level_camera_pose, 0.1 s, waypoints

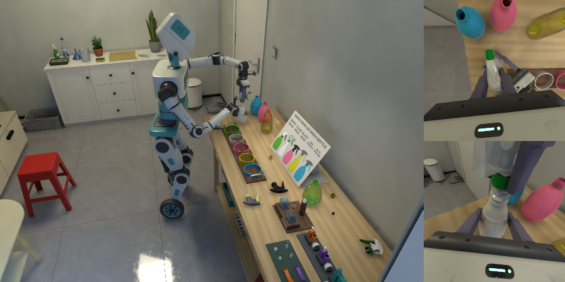R 215 1170 2058, 39 56 73, 88 0 -47, 72. L 207 1047 2045, 0 100 0, 34 0 -94, 31. Base. Camera 1239, -1 57 82, 100 2 0
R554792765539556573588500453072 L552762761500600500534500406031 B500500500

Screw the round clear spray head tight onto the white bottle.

R554792765539556573588500453067 L552762761500600500488500401023 B500500499
